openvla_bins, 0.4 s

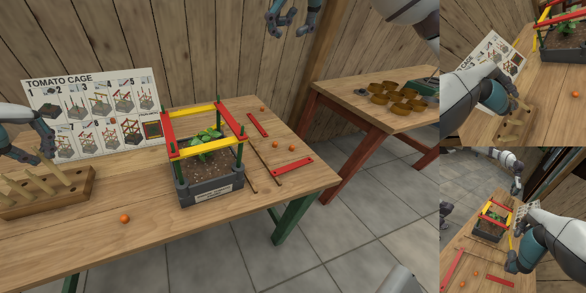R 181 -291 458, 0 73 68, -98 15 -16, 24, tips 24 28 133, 25 89 135, 9 55 92. L -440 19 419, -1 75 66, -33 62 -71, 5, tips 21 -43 153, 33 -69 154, 8 -69 154. Base. Head -32 43. Camera 495, 0 -73 -68

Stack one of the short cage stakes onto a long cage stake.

128 128 128 128 128 128 50 128 128 128 128 128 128 128 128 128 185 94 103 129 128 127 0 128 126 128 128 128 128 128 128 128 128 128 128 128 128
